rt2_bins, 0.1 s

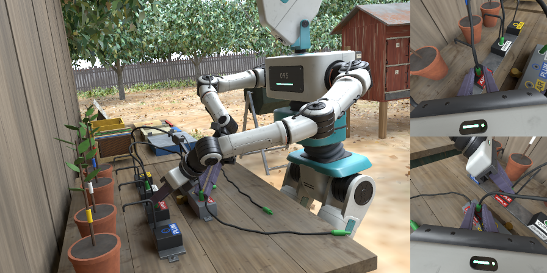R 584 143 867, 63 44 -65, 57 -82 -1, 21. L 721 114 870, 43 -64 -64, -83 -56 0, 26. Base. Camera 944 1036 1266, -39 -89 -23, -91 42 -9

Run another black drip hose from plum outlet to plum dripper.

0 128 128 129 128 127 128 212 128 129 129 128 128 128 202 128 128 128
